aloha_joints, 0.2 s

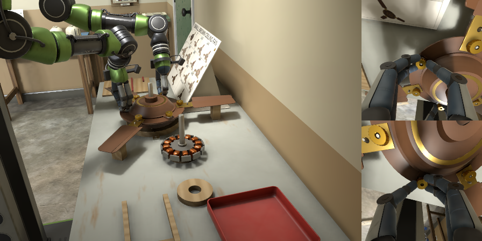R joints -37 -5 87 36 -75 96, 331 35 85, 3 -6 -100, 40 -91 7, 12, tips 0 -16 144, 12 12 145, -12 12 146. L joints -8 7 74 36 -78 91, 488 108 85, -1 7 -100, -1 -100 -7, 11, tips 0 16 143, 12 -11 145, -12 -14 146. Torso joints 833. Base. Camera 312 -995 526, 19 87 -45, 97 -23 -4
[-0.144, 0.119, 1.287, 0.633, -1.367, 1.584, 0.09, 0.000, 0.016, 0.143, 0.012, -0.011, 0.145, -0.012, -0.014, 0.146, -0.647, -0.087, 1.520, 0.630, -1.316, 1.678, 0.09, 0.000, -0.016, 0.144, 0.012, 0.012, 0.145, -0.012, 0.012, 0.146, 0.833, 0.000, 0.000, 0.000]

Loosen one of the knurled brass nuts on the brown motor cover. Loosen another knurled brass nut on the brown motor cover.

[-0.177, 0.025, 1.398, 0.517, -0.998, 2.187, 0.00, 0.000, 0.006, 0.139, 0.012, -0.003, 0.142, -0.012, -0.002, 0.142, -0.655, 0.025, 1.399, 0.564, -1.735, 1.088, 0.00, 0.000, 0.003, 0.135, 0.012, -0.003, 0.139, -0.012, -0.003, 0.139, 0.833, 0.000, 0.000, 0.000]
